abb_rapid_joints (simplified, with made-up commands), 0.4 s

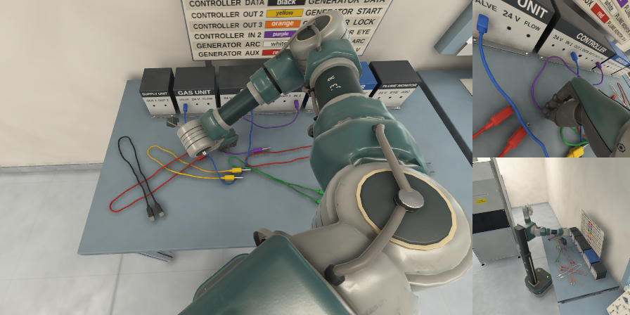R joints 81 46 -121 111 -134 90 -30, 449 -243 815, 1 0 -100, 34 -94 1, 0, tips 13 41 125, 24 45 124, 6 49 126, -10 40 58, -21 39 53. Torso joints 737. Base. Head -37 60. Camera 104 -44 1441, 39 -30 -87, -61 -79 0
MoveAbsJ [80.7,45.9,-121.4,111.0,-134.0,89.6,-29.7], v10, fine, tool0;
g_MoveTo 0.0;
Set_thumb [13.0,41.5,124.9];
Set_index [23.5,44.8,123.9];
Set_middle [5.8,49.1,125.6];
Set_ring [-9.7,40.3,58.4];
Set_little [-21.1,39.1,53.0];
Set_torso [736.6];
Set_base [0.0,0.0,0.0];
Set_head [-37.4,60.3];

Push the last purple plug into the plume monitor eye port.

MoveAbsJ [81.0,43.9,-121.6,107.6,-132.9,88.0,-30.8], v40, fine, tool0;
Set_thumb [16.0,55.7,120.0];
Set_index [21.9,40.9,122.2];
Set_middle [5.4,43.3,122.6];
Set_ring [-9.7,41.2,56.7];
Set_little [-21.0,40.1,51.8];
Set_head [-37.3,60.2];
